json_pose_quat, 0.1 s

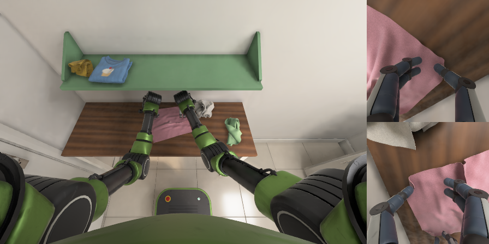R 669 7 837, 2 0 -100, -100 0 -2, 60, tips 0 -38 145, 12 39 146, -12 40 146. L 640 211 832, 0 1 -100, 75 66 1, 24, tips 0 20 145, 12 -20 147, -12 -21 146. Base. Camera 103 1 1614, 52 0 -85, 0 -100 0
{"right": {"position": [0.669, 0.007, 0.837], "rotation": [0.008, -0.707, 0.707, -0.009], "gripper": 0.060, "thumb": [0.000, -0.038, 0.145], "index": [0.012, 0.039, 0.146], "middle": [-0.012, 0.040, 0.146]}, "left": {"position": [0.640, 0.211, 0.832], "rotation": [0.001, 0.411, 0.912, 0.003], "gripper": 0.024, "thumb": [0.000, 0.020, 0.145], "index": [0.012, -0.020, 0.147], "middle": [-0.012, -0.021, 0.146]}, "base": [0.000, 0.000, 0.000]}

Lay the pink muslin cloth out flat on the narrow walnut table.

{"right": {"position": [0.668, 0.007, 0.845], "rotation": [0.005, -0.708, 0.707, -0.006], "gripper": 0.056, "thumb": [0.000, -0.039, 0.145], "index": [0.012, 0.038, 0.146], "middle": [-0.012, 0.038, 0.146]}, "left": {"position": [0.644, 0.206, 0.833], "rotation": [0.003, 0.402, 0.916, 0.007], "gripper": 0.018, "thumb": [0.000, 0.017, 0.145], "index": [0.012, -0.017, 0.147], "middle": [-0.012, -0.019, 0.146]}}
